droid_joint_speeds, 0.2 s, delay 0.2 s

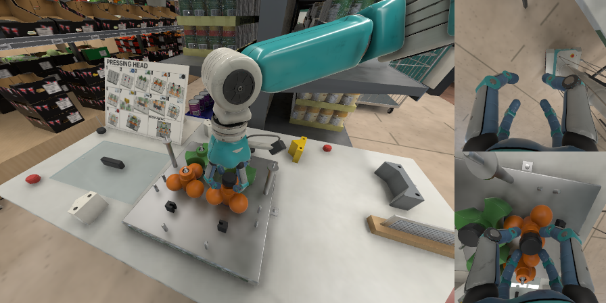R joints 57 38 -80 109 63 -80 -15, 348 -130 943, -1 0 -100, -16 99 0, 44, tips 0 -29 123, 28 0 123, 0 28 123, -29 0 123. L joints 21 96 -49 132 -106 63 0, 272 421 1014, 1 0 -100, 67 -74 1, 54, tips 0 34 123, 33 0 123, 0 -34 123, -33 0 123. Torso joints 621. Base. Head -25 42. Camera 152 -35 1222, 67 -31 -67, -42 -91 0

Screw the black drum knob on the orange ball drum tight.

[0.24, 0.01, -0.28, -0.02, 0.12, 0.23, -1.91, 0.65, 0.000, 0.000, 0.000, 0.000, 0.000, 0.000, 0.000, 0.000, 0.000, 0.000, 0.000, 0.000, 0.00, 0.00, 0.00, 0.01, 0.00, 0.00, 0.01, 0.57, 0.000, 0.000, 0.000, 0.000, 0.000, 0.000, 0.000, 0.000, 0.000, 0.000, 0.000, 0.000, 0.000, 0.000, 0.000, 0.00, 0.00, 0.00]
